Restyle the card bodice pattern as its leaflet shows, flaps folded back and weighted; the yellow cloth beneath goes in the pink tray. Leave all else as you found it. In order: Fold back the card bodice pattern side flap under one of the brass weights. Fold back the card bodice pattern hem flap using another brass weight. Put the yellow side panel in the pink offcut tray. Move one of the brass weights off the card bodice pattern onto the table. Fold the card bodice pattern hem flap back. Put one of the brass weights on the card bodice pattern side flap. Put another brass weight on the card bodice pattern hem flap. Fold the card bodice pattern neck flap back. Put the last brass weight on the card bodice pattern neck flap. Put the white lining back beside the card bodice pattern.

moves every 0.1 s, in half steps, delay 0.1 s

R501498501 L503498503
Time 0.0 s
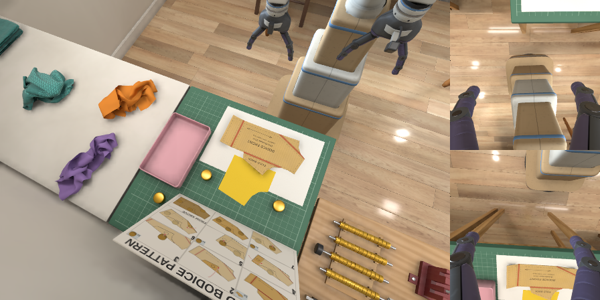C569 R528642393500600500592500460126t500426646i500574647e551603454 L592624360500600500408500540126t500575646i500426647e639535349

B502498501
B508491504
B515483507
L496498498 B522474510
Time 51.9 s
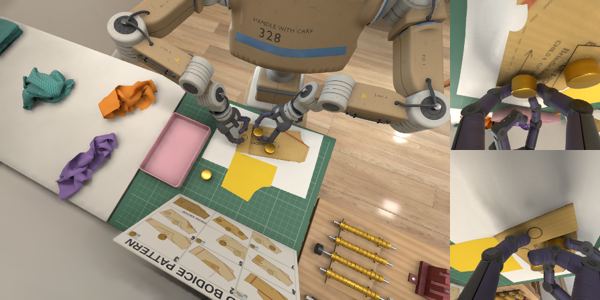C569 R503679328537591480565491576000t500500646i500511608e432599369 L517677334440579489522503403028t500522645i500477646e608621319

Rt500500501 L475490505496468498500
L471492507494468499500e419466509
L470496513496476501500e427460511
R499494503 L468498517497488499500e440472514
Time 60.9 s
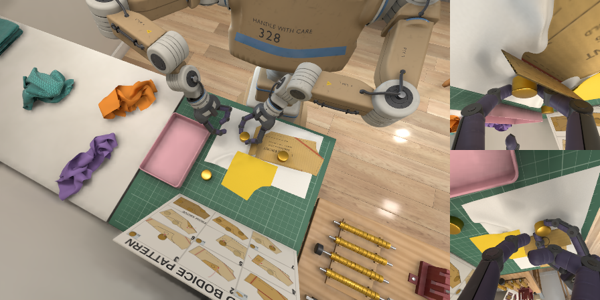C569 R487663330537591480565491576000t500500646i500511608e422590381 L506679330445579473544500410028t500522645i500477646e590615322

hold
hold
hold
hold
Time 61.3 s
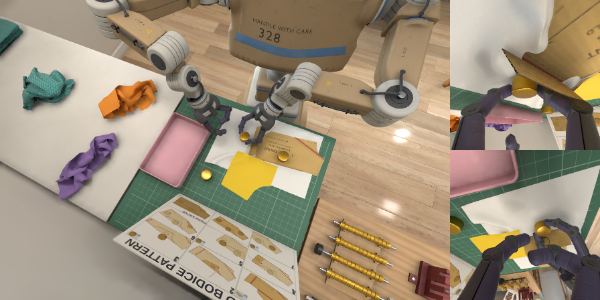C569 R487663330537591480565491576000t500500646i500511608e422590381 L506679330445579473544500410028t500522645i500477646e590615322

hold
hold
hold
hold
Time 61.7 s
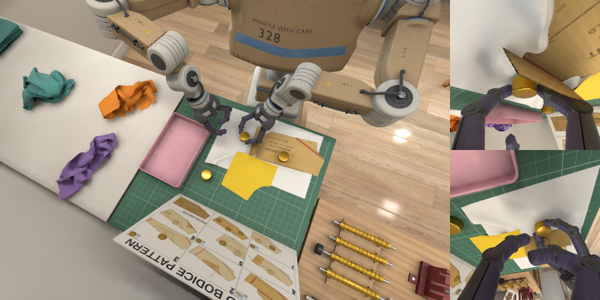C569 R487663330537591480565491576000t500500646i500511608e422590381 L506679330445579473544500410028t500522645i500477646e590615322

hold
hold
hold
hold
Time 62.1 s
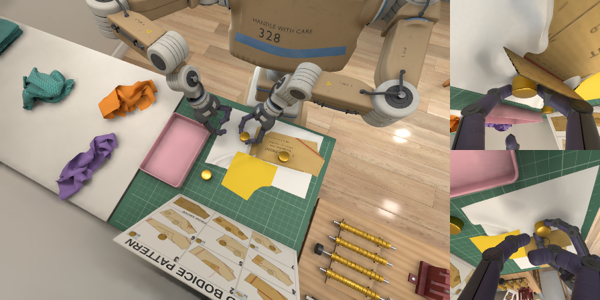C569 R487663330537591480565491576000t500500646i500511608e422590381 L506679330445579473544500410028t500522645i500477646e590615322

hold
hold
hold
hold
hold
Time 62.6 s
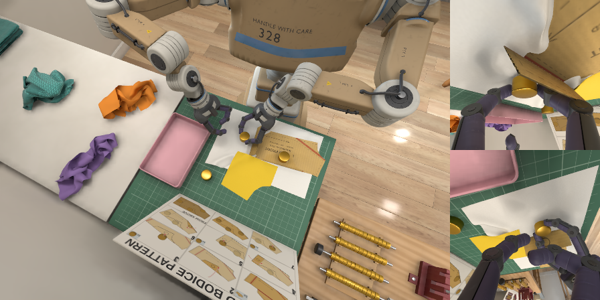C569 R487663330537591480565491576000t500500646i500511608e422590381 L506679330445579473544500410028t500522645i500477646e590615322

hold
hold
hold
hold
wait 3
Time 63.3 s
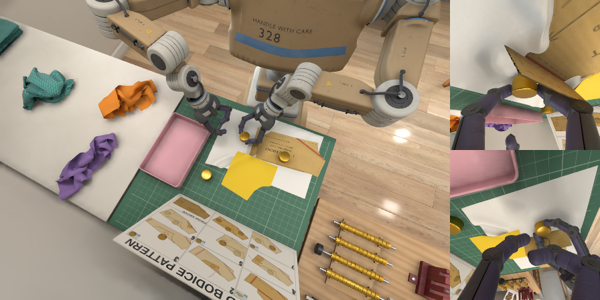C569 R487663330537591480565491576000t500500646i500511608e422590381 L506679330445579473544500410028t500522645i500477646e590615322

hold
hold
hold
hold
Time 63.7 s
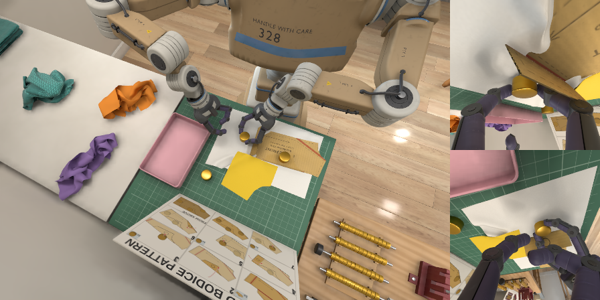C569 R487663330537591480565491576000t500500646i500511608e422590381 L506679330445579473544500410028t500522645i500477646e590615322

hold
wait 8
R493484507 L496476505
R483470511 L493456507
R480466513 L499440503
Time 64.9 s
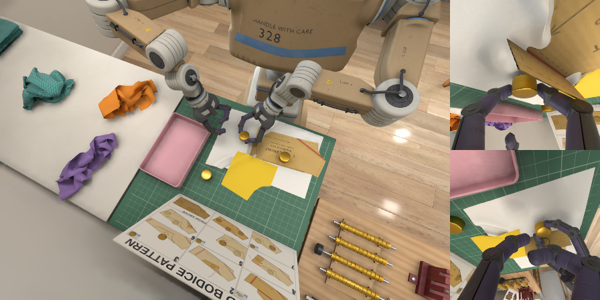C569 R485660331537591479565491576000t500500646i500511608e421589383 L504675331445579473544500410028t500522645i500477646e588613322

R483472511 L511436498e502444496
R492482506 L515444494e510438493
L514460495e511454495
R501496502 L508476497
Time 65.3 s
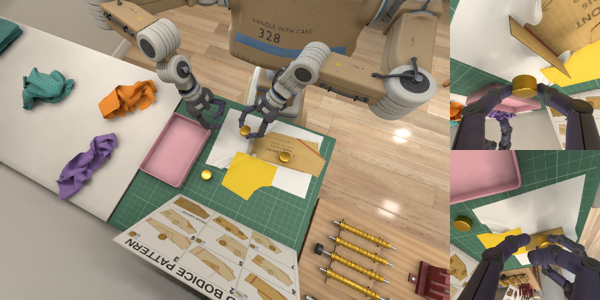C569 R483656332537591479565491576000t500500646i500511608e420587386 L506665330445579473544500410028t500522645i500477646e589604321

hold
R502498503
hold
R507498500 L506496501500504500500
R527506494502500503500 L519496497500516500500
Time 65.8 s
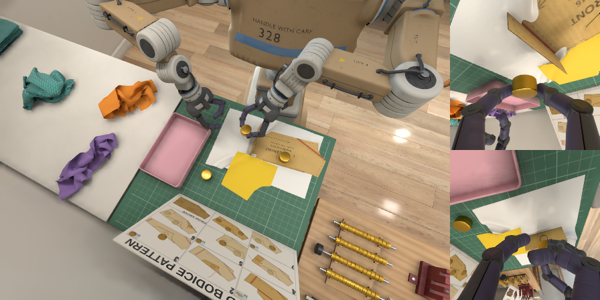C569 R483656332537591480565491576000t500500646i500511608e420587386 L507663330445579473544500410028t500522645i500477646e589601321

R550516485504500507500 L535498491502528499500
R574524477507500510500 L546498486503536501500
R585530472505500511500 L546496486503540501500
R578536476504500509500e579500432 L544496487501540502500
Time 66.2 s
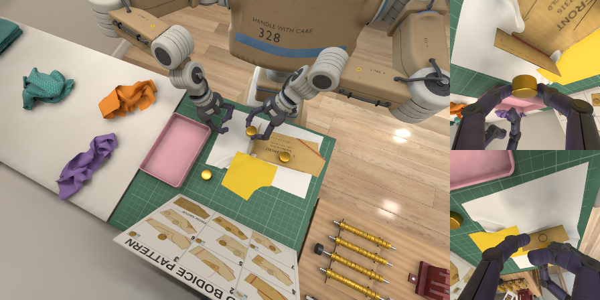C569 R494661328532593483565491576000t500500646i500511608e432587372 L513663328441580486524501403028t500522645i500477646e606604317

R559540484503500508500e564508449 L540494487501538502500
R541538489 L540496487503538501500
R527534494 L540496487503538501500
R521522495 L540496487503538501500
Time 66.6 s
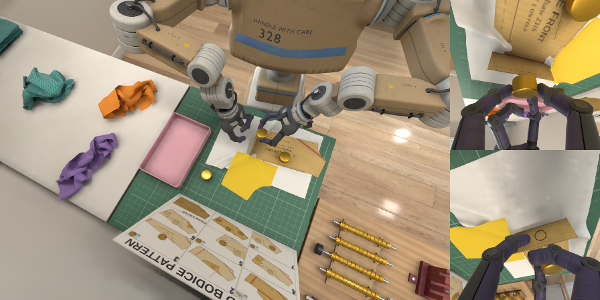C569 R505669324528595485565493576000t500500646i500511608e442589363 L522663325439579504497502400028t500522645i500477646e619606317

R523510494 L540498487502538499500
R523502494 L541500486502538499500
R521500495 L538506489503534501500
R513498498 L524520493501522502500
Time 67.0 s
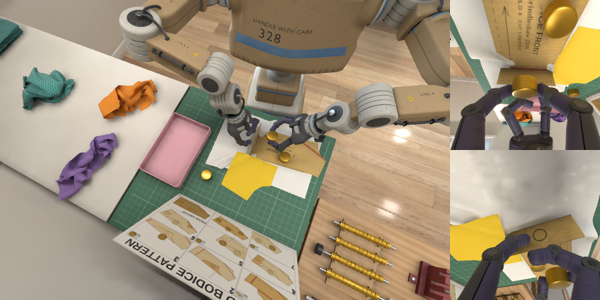C569 R510672323528595485565493576000t500500646i500511608e446591361 L530664323443579521470504405028t500522645i500478646e624606317

L511536498
L501542502
L501542504
L501540502
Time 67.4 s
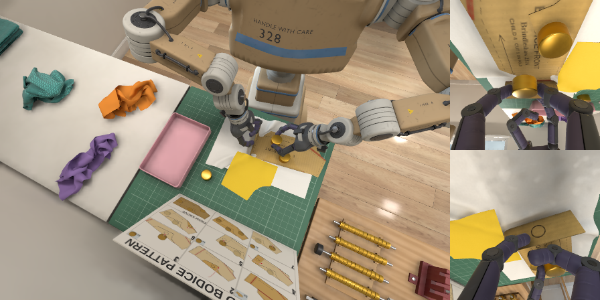C569 R511672323528595485565493576000t500500646i500511608e447591361 L532670322444579526463504407028t500522645i500478646e625609317

L501534502
L499520503
hold
L501496502
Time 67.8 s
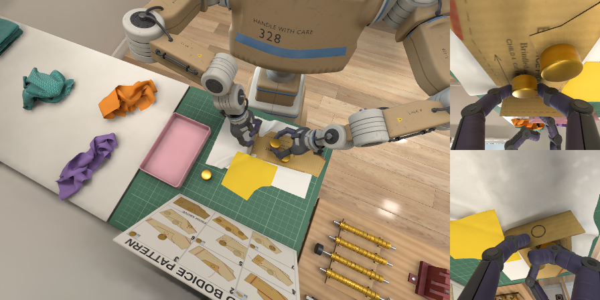C569 R511672323528595485565493576000t500500646i500511608e447591361 L532678322444579526464504407028t500522645i500478646e624614318

hold
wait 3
R497498502
hold
hold
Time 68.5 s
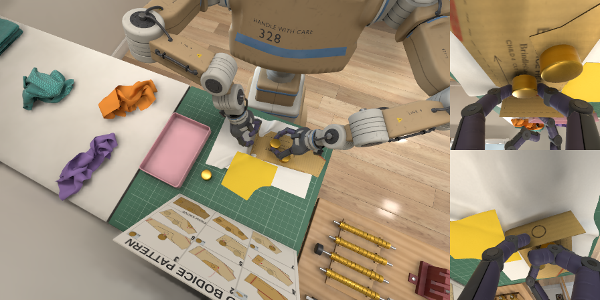C569 R510672322528595485565493576000t500500646i500511608e446591361 L532678322444579525464504407028t500522645i500478646e624614318

hold
L499500503
L499502503
L501504502
L501502502
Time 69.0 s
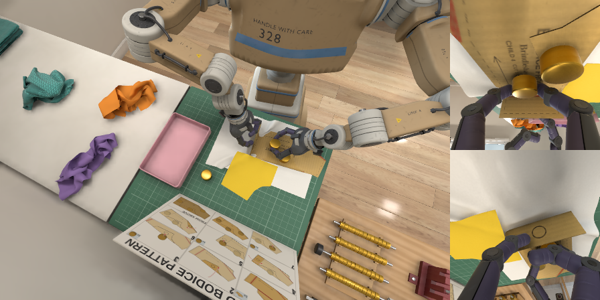C569 R510672323528595485565493576000t500500646i500511608e446591361 L532678322444579525464504407028t500522645i500478646e624614318

hold
hold
hold
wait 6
R512502499497500495500
